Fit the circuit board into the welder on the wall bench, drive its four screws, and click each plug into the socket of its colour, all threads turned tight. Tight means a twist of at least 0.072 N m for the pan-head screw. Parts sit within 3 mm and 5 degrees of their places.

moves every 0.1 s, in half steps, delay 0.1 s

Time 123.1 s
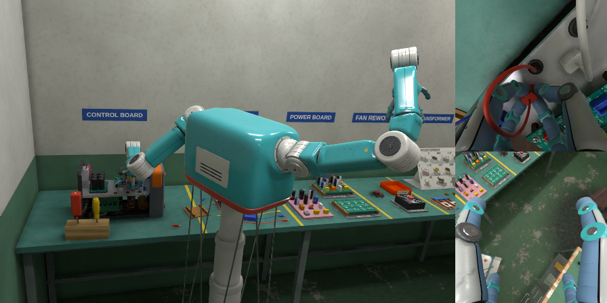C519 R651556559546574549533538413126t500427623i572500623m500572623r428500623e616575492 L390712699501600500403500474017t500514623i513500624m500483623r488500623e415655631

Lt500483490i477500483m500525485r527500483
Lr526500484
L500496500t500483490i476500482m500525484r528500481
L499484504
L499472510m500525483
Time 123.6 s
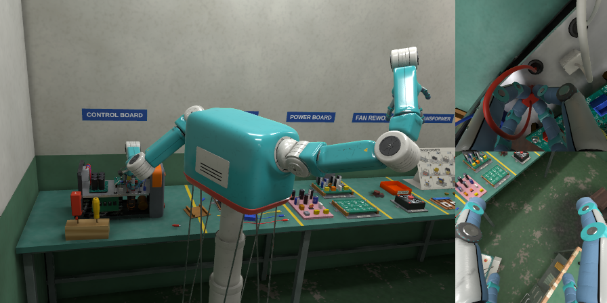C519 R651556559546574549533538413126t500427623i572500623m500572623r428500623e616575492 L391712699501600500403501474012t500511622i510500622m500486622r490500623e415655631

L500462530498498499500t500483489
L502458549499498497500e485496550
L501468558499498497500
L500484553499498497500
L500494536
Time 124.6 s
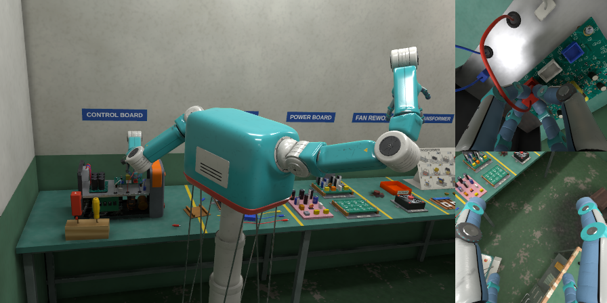C519 R651556559546574549533538413126t500427623i572500623m500572623r428500623e616575492 L390703713503600499404502472012t500511622i510500622m500486622r490500623e410653645

hold
L499502497506500502500
L499506496510498501500
L499506496
L498508499502500501500
hold
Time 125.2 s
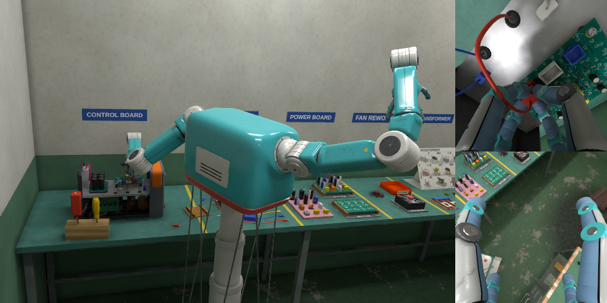C519 R651556559546574549533538413126t500427623i572500623m500572623r428500623e616575492 L390704713502600503404503471012t500511622i510500622m500486622r490500623e411654642

hold
L500502500t500481488i473500479m500528480r530500477
Lt500479485i470500475m500531477r533500473
Lt500477483i468500472m500534473r535500469
hold
L501502503
L501504503
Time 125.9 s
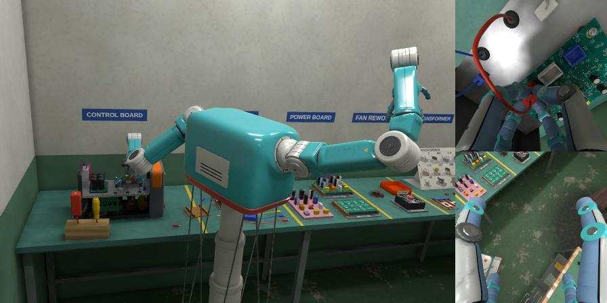C519 R651556559546574549533538413126t500427623i572500623m500572623r428500623e616575492 L390705713501600504404502472011t500511621i509500622m500486622r491500622e412654642

L500506500
L500506500t500479486i471500476m500531477r533500473
L501504498t500484490i476500483m500525484r527500481
Lt500483489i475500481m500527482r528500479
Lt500480487i472500478m500530479r531500475
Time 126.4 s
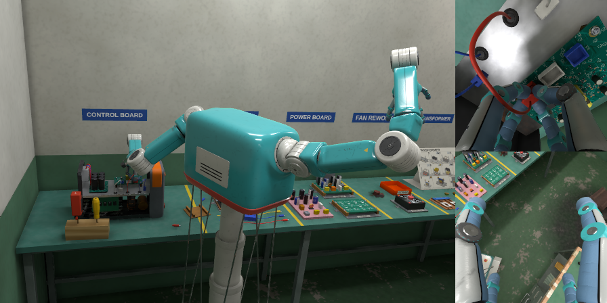C519 R651556559546574549533538413126t500427623i572500623m500572623r428500623e616575492 L390706713501600504404502472012t500511622i510500622m500486622r490500623e412654643

Lt500478484i469500474m500532475r534500471
Lt500477483i468500472m500533473r535500469
L498504499
L498508499
L501512498
L501516498
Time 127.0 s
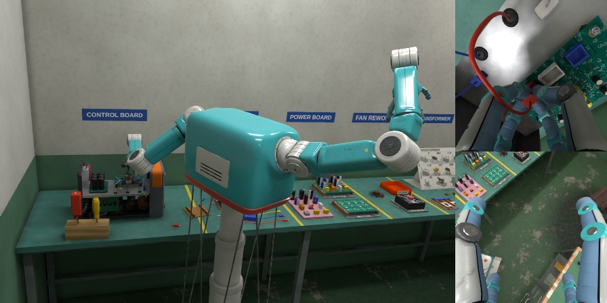C519 R651556559546574549532538413126t500427623i572500623m500572623r428500623e616575492 L390706713502600504404503472011t500511621i509500622m500486622r491500622e412654643

L501522498
L501526498
L501530498
L499532497
L499538497
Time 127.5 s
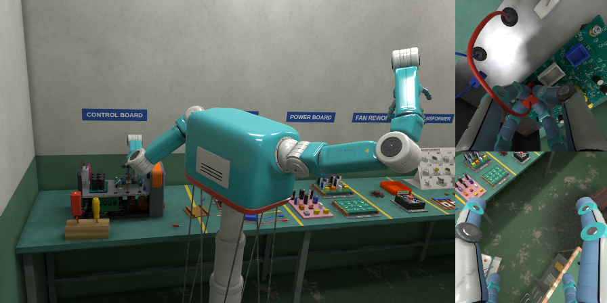C519 R651556559546574549532538413126t500427623i572500623m500572623r428500623e616575492 L390706713501600505404502472011t500511621i509500621m500486621r491500622e412655643

L499542497
L494502504500500500500
hold
hold
L497504503500500500500
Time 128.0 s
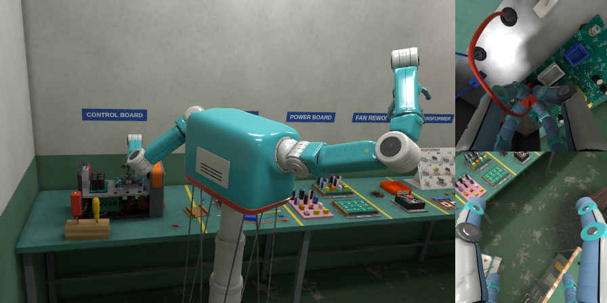C519 R651556559546574549533538413126t500427623i572500623m500572623r428500623e616575492 L390706714501600505404502472011t500510621i510500621m500486621r491500622e412654642

hold
hold
L495500502
L497496503
hold
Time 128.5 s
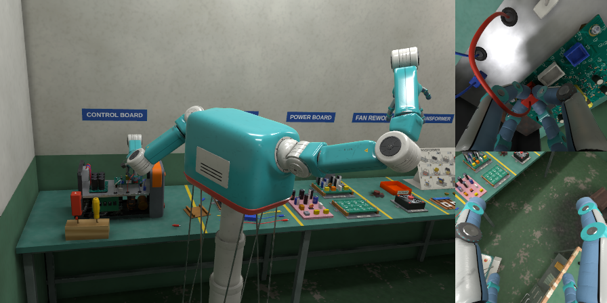C519 R651556559546574549532538413126t500427623i572500623m500572623r428500623e616575492 L390706713501600504404502472011t500511621i510500621m500486621r491500622e412654642

hold
hold
hold
L500498500500500500500
hold
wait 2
